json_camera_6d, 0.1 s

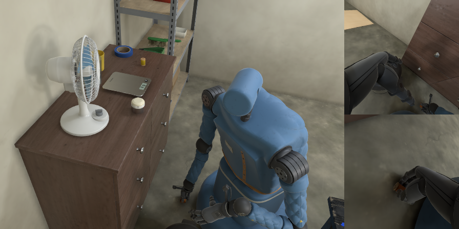R 74 575 1967, -11 95 30, 7 -30 95, 15, tips 21 43 120, 26 75 125, 6 74 125, -15 75 121. L 137 421 1351, -28 2 96, 80 -55 24, 96, tips 17 13 122, 29 -106 123, 6 -107 125, -18 -107 121. Camera 1722, 7 -76 -64
{"right": {"position": [0.074, 0.575, 1.967], "rotation": [-0.992, -0.120, 0.030, 0.065, -0.298, 0.952], "gripper": 0.015, "thumb": [0.021, 0.043, 0.120], "index": [0.026, 0.075, 0.125], "middle": [0.006, 0.074, 0.125], "ring": [-0.015, 0.075, 0.121]}, "left": {"position": [0.137, 0.421, 1.351], "rotation": [-0.533, -0.834, -0.144, 0.798, -0.552, 0.244], "gripper": 0.096, "thumb": [0.017, 0.013, 0.122], "index": [0.029, -0.106, 0.123], "middle": [0.006, -0.107, 0.125], "ring": [-0.018, -0.107, 0.121]}}

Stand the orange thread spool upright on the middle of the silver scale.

{"right": {"position": [0.073, 0.577, 1.965], "rotation": [-0.992, -0.120, 0.029, 0.063, -0.288, 0.956], "gripper": 0.000, "thumb": [0.023, 0.054, 0.116], "index": [0.026, 0.075, 0.125], "middle": [0.006, 0.073, 0.125], "ring": [-0.015, 0.075, 0.121]}, "left": {"position": [0.137, 0.421, 1.351], "rotation": [-0.533, -0.834, -0.143, 0.797, -0.552, 0.244], "gripper": 0.096, "thumb": [0.017, 0.013, 0.122], "index": [0.029, -0.106, 0.124], "middle": [0.006, -0.107, 0.125], "ring": [-0.018, -0.107, 0.121]}}
